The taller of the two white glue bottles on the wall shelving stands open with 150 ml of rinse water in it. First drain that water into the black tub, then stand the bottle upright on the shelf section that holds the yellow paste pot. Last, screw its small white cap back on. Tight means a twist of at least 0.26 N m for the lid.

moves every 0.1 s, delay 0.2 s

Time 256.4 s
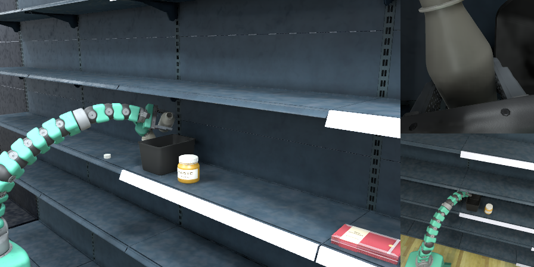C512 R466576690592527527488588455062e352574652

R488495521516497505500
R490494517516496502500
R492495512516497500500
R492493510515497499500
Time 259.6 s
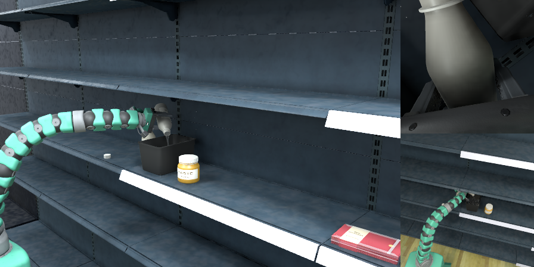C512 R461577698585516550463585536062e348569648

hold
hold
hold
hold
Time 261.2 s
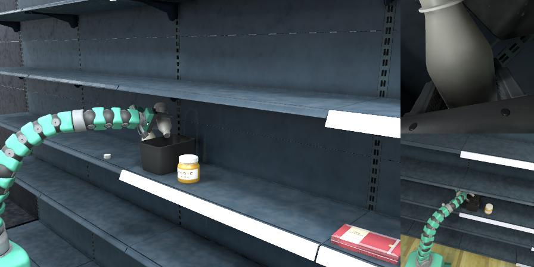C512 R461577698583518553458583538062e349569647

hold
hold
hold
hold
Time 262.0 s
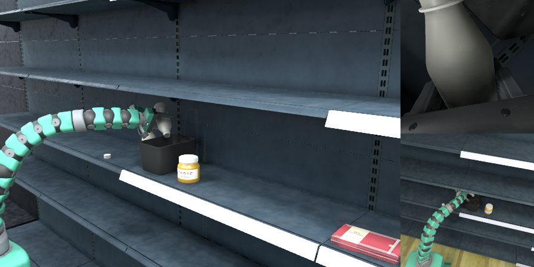C512 R461577698583518553458583538062e349569647

hold
hold
hold
hold
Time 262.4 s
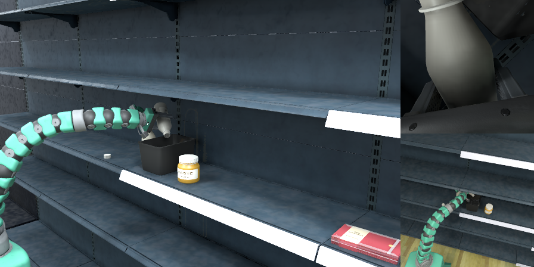C512 R461577698583518553458583538062e349569647

hold
hold
hold
R497496496496498498500
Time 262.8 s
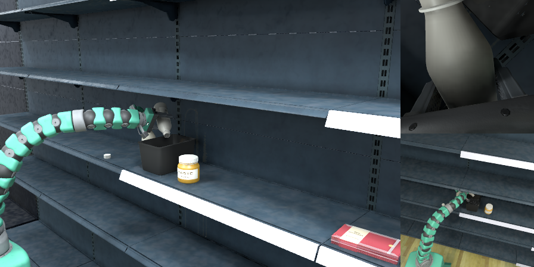C512 R461577698583518553458583538062e349569647

R494494491491497495500
R489491483484495491500
R486490479479494488500
R485490473477493486500
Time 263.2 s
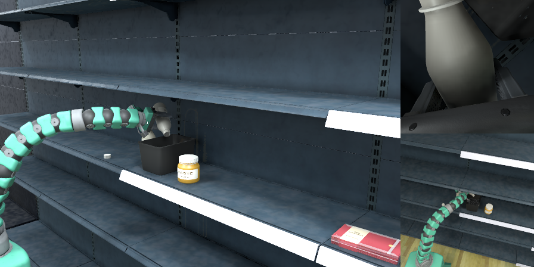C512 R459576695582518554462588529062e347566644

R483491471476493486500
R481491463477493487500
R479494458478494488500
R480500452481494490500
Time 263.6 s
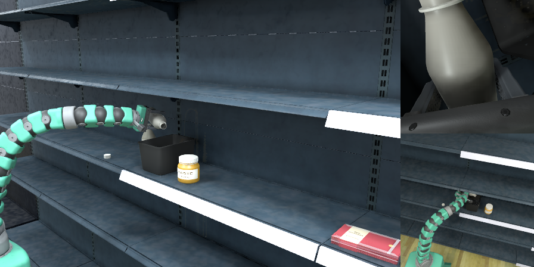C512 R452572684580519556481598494062e340561633

R480500451483495491500
R482502447485495492500e483494459
R485506448485496493500e487497459
R491508447485496493500
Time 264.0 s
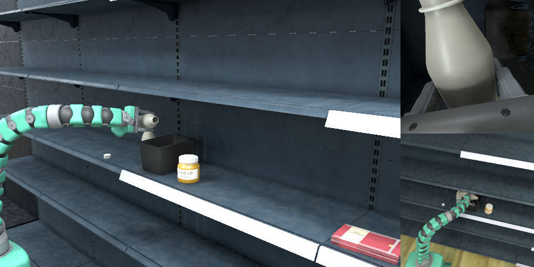C512 R443572665579521558499594467062e332557617

R496508447484497492500
R506511445483498490500
R514513450482499489500
R524516454481501488500
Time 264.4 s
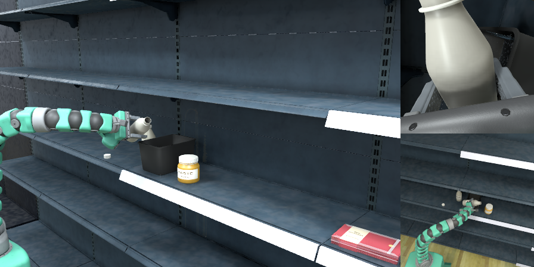C512 R440576643578524558513584447062e330558601

R530516458481502487500
R537517461480502487500
R540515466480502488500
R543515470480502489500
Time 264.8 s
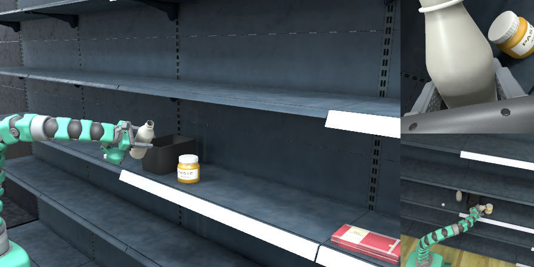C512 R451583625582523552528563427062e339565592

R546514473480502489500
R547514478481502489500
R548512481482502490500
R549512485484502491500
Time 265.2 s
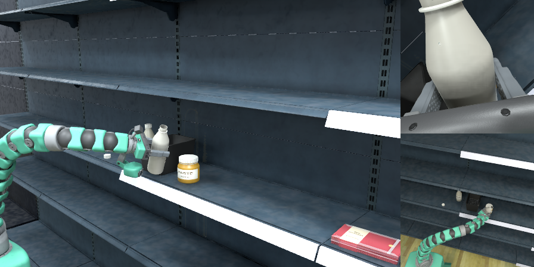C512 R470589613587523544535533413062e356574591

R550511490487502491500
R544508495490502492500e541537511
R537506497492502493500
R525504498495502495500
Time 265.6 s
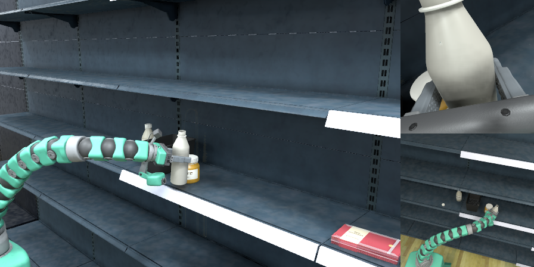C512 R490594607590520538537509407062e375588593

R516501498498501496500
R507500500499501498500
hold
hold
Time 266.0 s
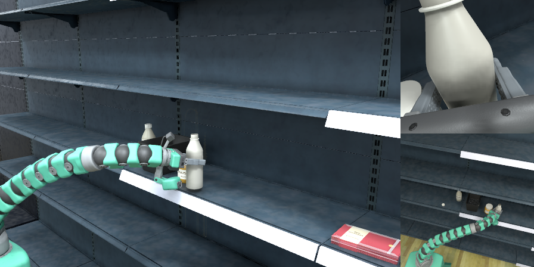C512 R500597606592518535536500407062e382596596

hold
hold
hold
R500500500
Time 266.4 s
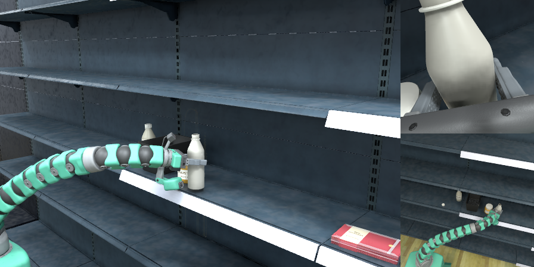C512 R500597606592518534535499406062e382596596

R500503500
R500504499
R500504499
R500504500
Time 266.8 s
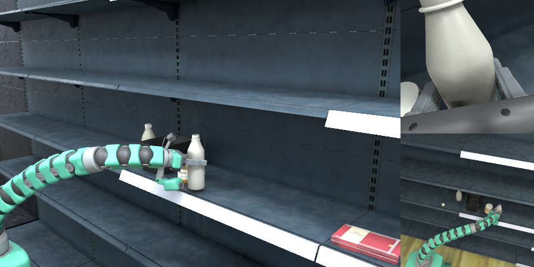C512 R501598606592517534535500406062e382596596

R499504501
R499504500
R500499500
hold
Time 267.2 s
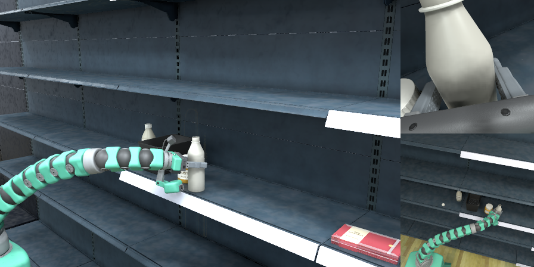C512 R500599606592517534535499406062e382596596

hold
hold
hold
hold
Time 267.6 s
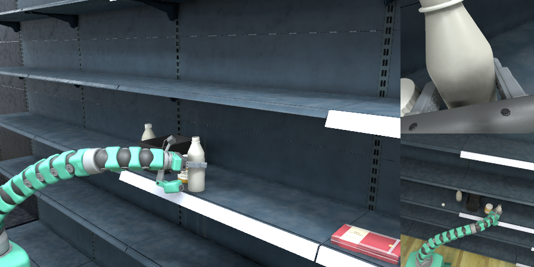C512 R501599606592517534535500406062e382596596

hold
hold
R499499500500500500524
hold
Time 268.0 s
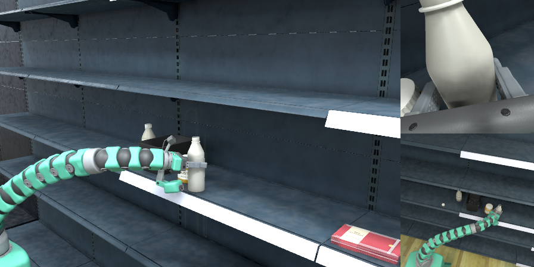C512 R501599606592517534535500406062e382596596

hold
hold
R500498500
hold
